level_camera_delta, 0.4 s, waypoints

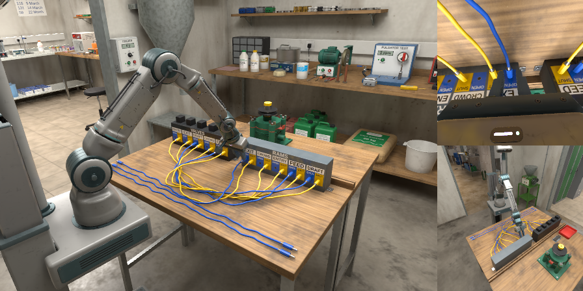R 76 593 1196, 30 88 38, -78 -1 63, 22. Base. Camera 664, -1 41 91, 100 4 0

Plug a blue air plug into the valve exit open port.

R352450511502461500500 B500500500
